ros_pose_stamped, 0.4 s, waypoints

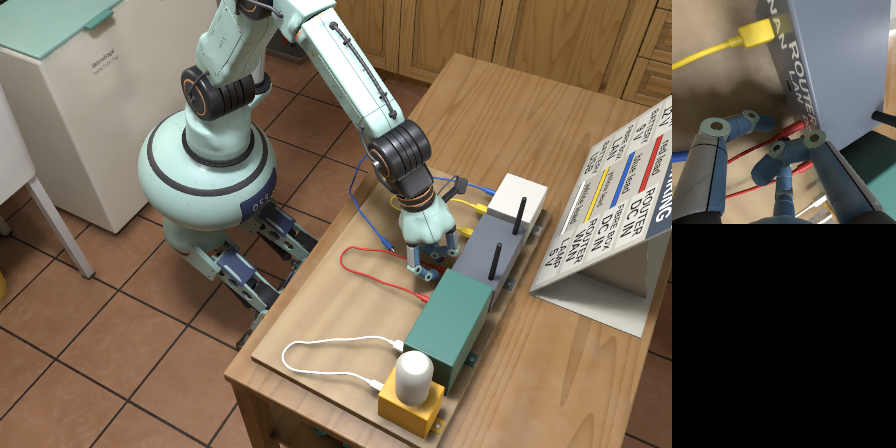R 556 -151 911, 37 1 -93, 61 -75 24, 25, tips 0 -20 139, -17 -10 95, -18 10 143. Base. Camera 767 -814 1825, -35 55 -76, 86 51 -3
pose: {position: {x: 0.5559, y: -0.1511, z: 0.9115}, orientation: {x: 0.919, y: 0.345, z: 0.179, w: 0.063}}
gripper: {position: 0.0246}
thumb: {thumb_x: 0.0000, thumb_y: -0.0200, thumb_z: 0.1391}
index: {index_x: -0.0175, index_y: -0.0101, index_z: 0.0952}
middle: {middle_x: -0.0178, middle_y: 0.0105, middle_z: 0.1431}
base: {forward: 0.0000, left: 0.0000, turn_left: 0.000}

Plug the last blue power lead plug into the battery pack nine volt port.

pose: {position: {x: 0.5538, y: -0.1509, z: 0.9125}, orientation: {x: 0.919, y: 0.345, z: 0.178, w: 0.063}}
gripper: {position: 0.0259}
thumb: {thumb_x: 0.0000, thumb_y: -0.0226, thumb_z: 0.1353}
index: {index_x: -0.0095, index_y: -0.0057, index_z: 0.1071}
middle: {middle_x: -0.0199, middle_y: 0.0117, middle_z: 0.1410}
